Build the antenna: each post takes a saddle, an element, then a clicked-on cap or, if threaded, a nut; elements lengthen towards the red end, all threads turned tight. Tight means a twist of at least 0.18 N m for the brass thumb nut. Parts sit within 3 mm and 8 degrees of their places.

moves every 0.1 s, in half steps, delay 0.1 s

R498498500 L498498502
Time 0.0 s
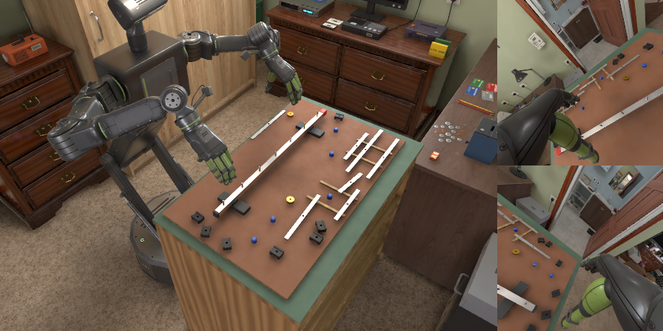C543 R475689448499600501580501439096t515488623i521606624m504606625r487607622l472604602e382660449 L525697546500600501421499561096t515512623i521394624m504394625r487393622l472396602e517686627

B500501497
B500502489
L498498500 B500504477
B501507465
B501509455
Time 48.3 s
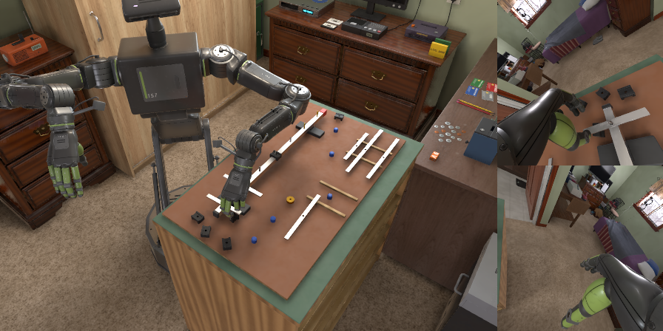C543 R383689441500600501514501401096t515488623i521606624m504606625r487607622l472604602e317660506 L488741452500600501535499594036t515479624i523427625m506428625r490460566l478461559e537696538

L566528427500466500500
L551526444500472498500
L534520463498480498500
L519512482498490498500
L507504495
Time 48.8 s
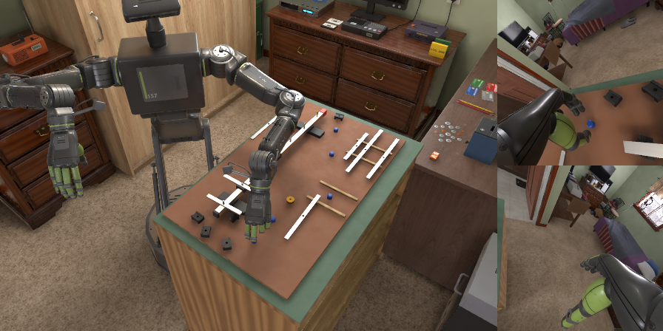C543 R383689441500600501514501401096t515488623i521606624m504606625r487607622l472604602e317660506 L500748438500600501514499599036t515479624i523427625m506428625r490460566l478461559e532698533

hold
hold
hold
hold
L498512502t500495500i500505500m500504500
L498526502
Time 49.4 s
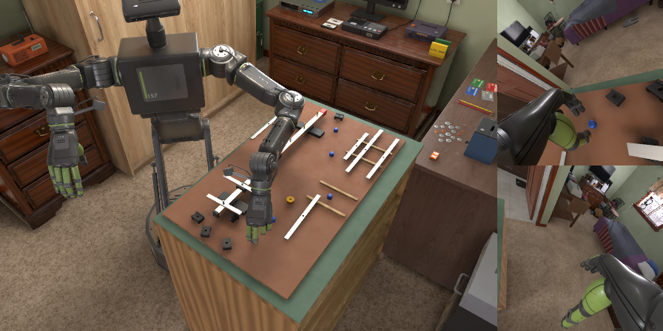C543 R383689441500600501514501401096t515488623i521606624m504606625r487607622l472604602e317660506 L500749438500600500513499599034t515478624i523428625m506428625r490460566l478461559e532698532

L498530502i500505500m500504500
L500528502t500497500i500505500m500504500
L500524502500498500500t500497500i500505500m500504500
L500516502t500497500i500505500m500504500
L498508502t500497500i500505500m500504500
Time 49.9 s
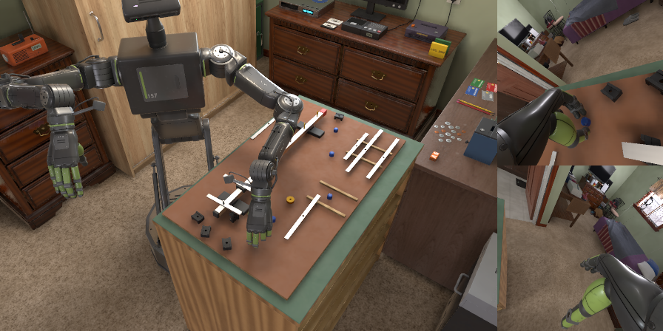C543 R383689441500600501514501401096t515488623i521606624m504606625r487607622l472604602e317660506 L501757438500600501513499599021t515472624i523437625m506435625r490460566l478461559e531701533

L498504502t500496500i500505500m500504500
Li500505500m500504500
Lt500496500i500506500m500504500
Lt500501500i500500499m500504500
Li500500499m500504500
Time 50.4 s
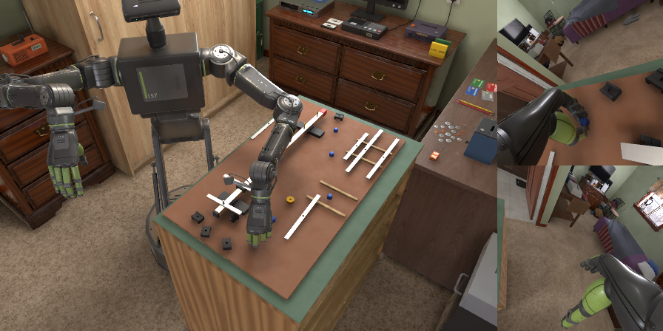C543 R383689441500600501514501401096t515488623i521606624m504606625r487607622l472604602e317660506 L500757438500600501513499599013t515469625i524442626m506441625r490460566l478461559e531702532

L500496502m500504500
L498494502m500504500
L498490502t501494499i499502500m500500499r500500499
L499482504t501491498i499503499m500501499r500500497l501500498
L492468512
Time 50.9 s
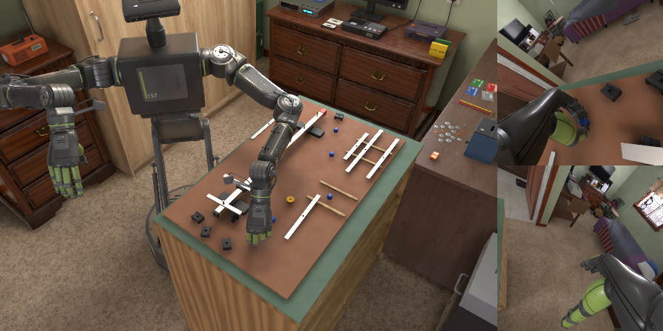C543 R383689441500600501514501401096t515488623i521606624m504606625r487607622l472604602e317660506 L500756438500600501513499599012t515469624i524441626m506443625r490460565l478461559e531701533

L482454524t500492498i499504498m500503498r500500497l501499497
L467442543t500492498i499505498m500504498r500500497
L452438560t500490497r500500497l500500498
L440442572t501489497i499505498m499504498r500500497l500500498e520476519
L433450579t501488497i499506498m499505498r500500497l500500498e515478514
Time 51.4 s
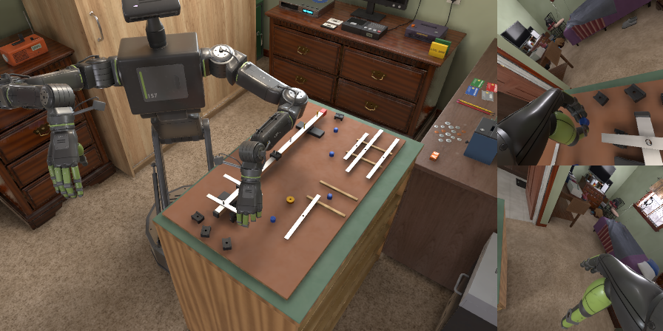C543 R383689441500600501514501401096t515488623i521606624m504606625r487607622l472604602e317660506 L490741451500600500513500599011t514468624i523441625m506444625r490460561l479460555e537696538

L433462579t502487496i499507498l500499498
L440470572r500499497l500499498
L457480553l500499498
L472488534m500506497
L487494517t501491498i499507498m500505498r499499499l500499499
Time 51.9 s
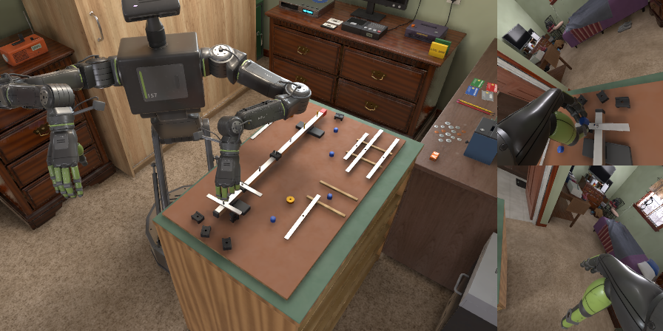C543 R383689441500600501514501401096t515488623i521606624m504606625r487607622l472604602e317660506 L476734467501600500512500599010t515467624i524441625m506444625r490459557l478459552e538694539

Lt501493498i499506498m500504498
Lr500499499
Lt501491498i499505499r500498499
Li499504499m500503499
L498504502
